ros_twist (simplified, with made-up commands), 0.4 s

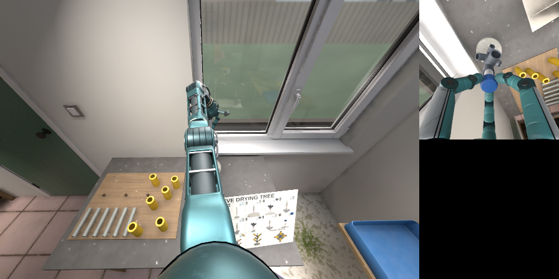R 711 97 396, 0 0 -100, -68 73 0, 27, tips 0 -23 152, 18 11 152, -19 11 153. Base. Head 8 43. Camera 113 12 877, 72 10 -68, 14 -99 0

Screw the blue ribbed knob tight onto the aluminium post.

twist: {linear: {x: 0.001, y: 0.000, z: 0.000}, angular: {x: 0.00, y: 0.00, z: 0.56}}
gripper: {position: 0.035}
thumb: {thumb_x: 0.000, thumb_y: -0.010, thumb_z: 0.001}
index: {index_x: 0.009, index_y: 0.008, index_z: 0.001}
middle: {middle_x: -0.010, middle_y: 0.008, middle_z: 0.001}
cmd_vel: {linear: {x: 0.000, y: 0.000}, angular: {z: 0.000}}
head: {pan: 0.00, tilt: 0.00}
